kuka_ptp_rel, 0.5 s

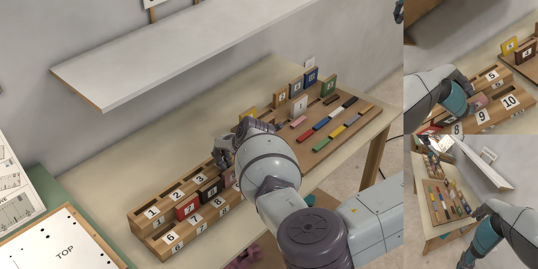R joints 11 62 39 118 88 -87 -19, 508 -531 1081, 0 0 -100, 83 55 0, 119, tips 21 -14 152, 30 130 154, 6 130 155. L joints 88 65 -82 110 47 -50 52, 717 307 865, 1 -4 -100, -99 12 -1, 20, tips 21 -38 153, 30 -78 155, 6 -78 154. Torso joints 472. Base. Camera 98 1066 1824, 53 -55 -64, -75 -66 -7

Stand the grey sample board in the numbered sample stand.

R: PTP_REL {A1 0.01, A2 0.03, A3 -0.14, A4 -0.10, A5 -0.03, A6 0.08, A7 -0.05}
L: PTP_REL {A1 2.75, A2 -1.42, A3 -0.20, A4 1.25, A5 1.10, A6 -3.28, A7 1.03}
L: GRIP(19.8)
